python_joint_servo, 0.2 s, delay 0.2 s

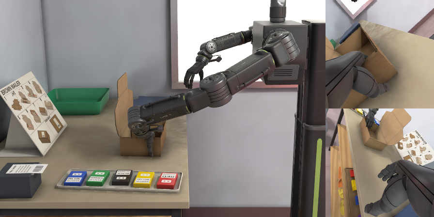R joints 96 102 -111 129 95 -41 -25, 368 -322 961, 4 4 -100, 71 70 5, 62, tips 13 2 104, 17 76 106, 3 77 105, -11 77 102, -23 78 90. L joints 62 31 -77 42 118 -78 -97, 554 219 815, -9 -6 -99, 12 99 -7, 18, tips 15 -25 104, 19 -56 105, 3 -56 105, -11 -56 101, -23 -57 91. Torso joints 747. Base. Camera 437 1910 1425, 4 -97 -25, -100 -4 -2
right.servo_j([1.669, 1.773, -1.930, 2.250, 1.665, -0.720, -0.431])
right.gripper.move(0.062)
right.move_thumb(0.013, 0.002, 0.104)
right.move_index(0.017, 0.076, 0.106)
right.move_middle(0.003, 0.077, 0.105)
right.move_ring(-0.011, 0.077, 0.102)
right.move_little(-0.023, 0.078, 0.090)
left.servo_j([1.087, 0.545, -1.346, 0.726, 2.060, -1.355, -1.700])
left.gripper.move(0.018)
left.move_thumb(0.015, -0.025, 0.104)
left.move_index(0.019, -0.056, 0.105)
left.move_middle(0.003, -0.056, 0.105)
left.move_ring(-0.011, -0.056, 0.101)
left.move_little(-0.023, -0.057, 0.091)
torso.move(0.747)
base.move(0.000, 0.000, 0.000)

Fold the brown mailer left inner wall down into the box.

right.servo_j([1.669, 1.773, -1.930, 2.251, 1.664, -0.720, -0.430])
right.move_thumb(0.012, 0.002, 0.104)
left.servo_j([1.094, 0.586, -1.332, 0.796, 2.069, -1.349, -1.654])
left.gripper.move(0.035)
left.move_thumb(0.013, -0.013, 0.104)
left.move_index(0.018, -0.065, 0.105)
left.move_middle(0.004, -0.066, 0.105)
left.move_ring(-0.011, -0.066, 0.102)
left.move_little(-0.023, -0.067, 0.091)
